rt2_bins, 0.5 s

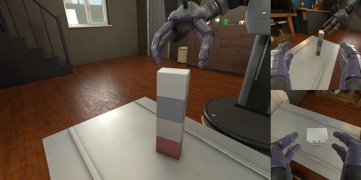R 748 -85 759, 56 26 -78, 42 -91 0, 109, tips 22 -64 176, 22 64 176, -22 64 176, -22 -64 176. L 671 237 790, 46 -84 -29, -86 -50 6, 151, tips 22 88 176, 22 -88 176, -22 -88 176, -22 88 176. Camera 1101 168 846, -54 -74 -40, -79 61 -5

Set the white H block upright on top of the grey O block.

0 70 113 171 128 128 128 43 128 124 128 128 133 128 128 133 128 128 123 128 128 128 128 128 128 128 0 128 128 128 128 128 128 128 128 128 128 128 128
